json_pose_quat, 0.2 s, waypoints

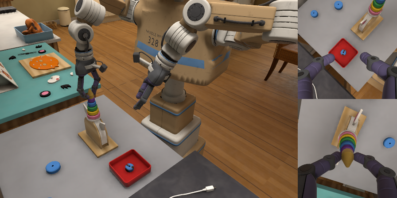R 440 -90 246, -1 -1 -100, 98 19 -1, 18, tips 0 -17 146, 0 17 146. L 420 138 306, 29 -41 -87, -81 -58 1, 43, tips 0 30 146, 0 -30 146. Base. Camera 858 548 704, -64 -54 -55, -65 76 1
{"right": {"position": [0.440, -0.090, 0.246], "rotation": [0.000, -0.634, -0.773, 0.004], "gripper": 0.018, "thumb": [0.000, -0.017, 0.146], "index": [0.000, 0.017, 0.146]}, "left": {"position": [0.420, 0.138, 0.306], "rotation": [0.120, 0.860, -0.440, 0.227], "gripper": 0.043, "thumb": [0.000, 0.030, 0.146], "index": [0.000, -0.030, 0.146]}, "base": [0.000, 0.000, 0.000]}

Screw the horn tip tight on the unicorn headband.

{"right": {"position": [0.441, -0.091, 0.246], "rotation": [0.000, -0.612, -0.791, 0.000], "gripper": 0.024, "thumb": [0.000, -0.021, 0.146], "index": [0.000, 0.022, 0.146]}, "left": {"position": [0.420, 0.139, 0.306], "index": [0.000, -0.031, 0.146]}}
